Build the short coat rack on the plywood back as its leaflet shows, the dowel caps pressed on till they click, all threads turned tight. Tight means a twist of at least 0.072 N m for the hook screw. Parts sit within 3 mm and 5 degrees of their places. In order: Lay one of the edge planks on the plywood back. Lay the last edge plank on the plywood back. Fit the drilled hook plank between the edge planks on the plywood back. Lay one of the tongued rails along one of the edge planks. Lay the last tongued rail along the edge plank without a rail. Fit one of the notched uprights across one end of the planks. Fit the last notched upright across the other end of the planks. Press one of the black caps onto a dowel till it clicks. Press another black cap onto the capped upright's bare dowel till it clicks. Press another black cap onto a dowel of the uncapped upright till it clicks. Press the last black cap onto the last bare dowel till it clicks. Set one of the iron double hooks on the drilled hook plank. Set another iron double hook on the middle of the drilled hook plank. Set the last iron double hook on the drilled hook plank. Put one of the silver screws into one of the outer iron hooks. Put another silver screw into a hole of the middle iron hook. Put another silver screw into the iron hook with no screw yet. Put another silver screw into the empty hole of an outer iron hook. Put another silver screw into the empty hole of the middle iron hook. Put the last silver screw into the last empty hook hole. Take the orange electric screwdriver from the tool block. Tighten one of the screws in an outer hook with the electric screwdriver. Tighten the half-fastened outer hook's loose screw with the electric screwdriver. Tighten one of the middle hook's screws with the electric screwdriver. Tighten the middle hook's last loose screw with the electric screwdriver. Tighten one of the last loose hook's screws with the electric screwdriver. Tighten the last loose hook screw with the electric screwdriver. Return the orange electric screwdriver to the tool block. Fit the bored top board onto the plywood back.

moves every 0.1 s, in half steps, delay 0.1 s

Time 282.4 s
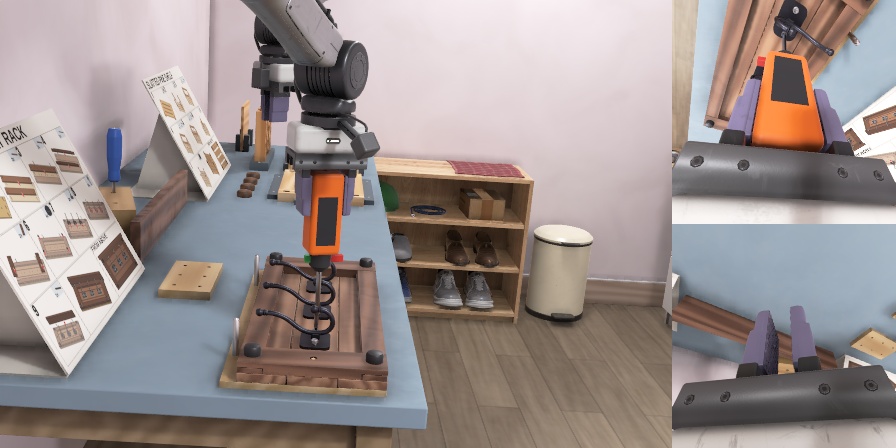C514 R475562681500600500564500423015e502475746 L502568521500600500404500471042e469474464

L499508502
hold
hold
L500508500
hold
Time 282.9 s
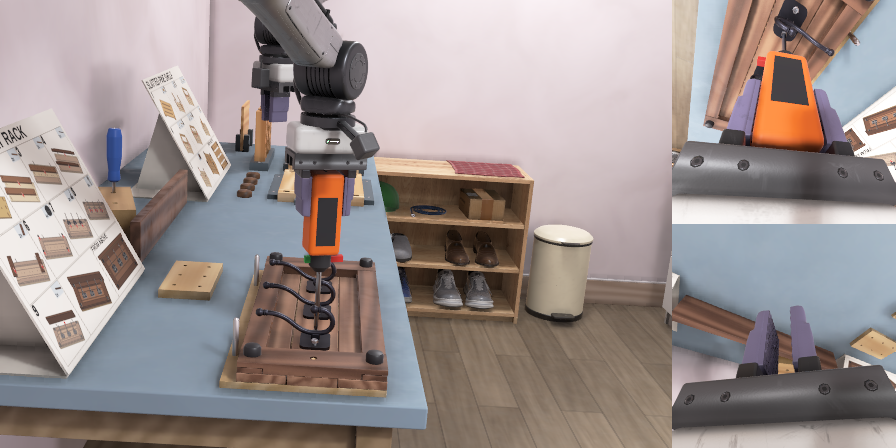C514 R475562681500600500564500423015e502475746 L502568521500600500404500471042e469474464

L500510500
hold
hold
hold
hold
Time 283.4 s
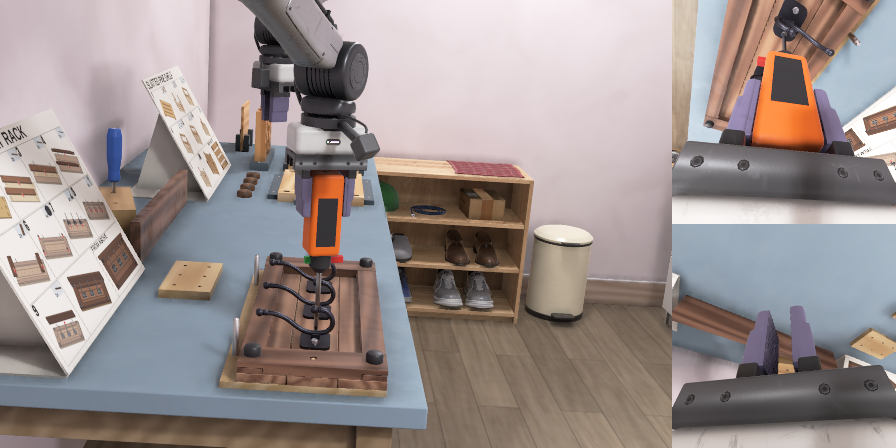C514 R475562681500600500564500423015e502475746 L502569521500600500404500471042e469474464

hold
hold
hold
hold
hold
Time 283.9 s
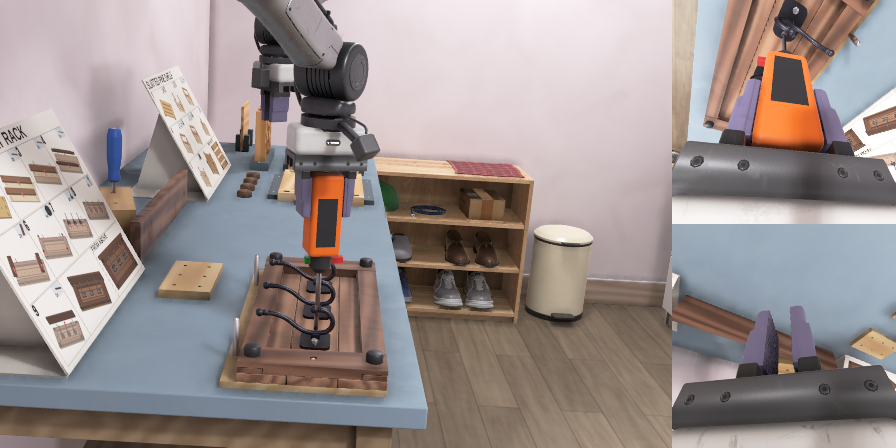C514 R475562681500600500564500423015e502475746 L502569521500600500404500471042e469474464

hold
hold
hold
hold
hold
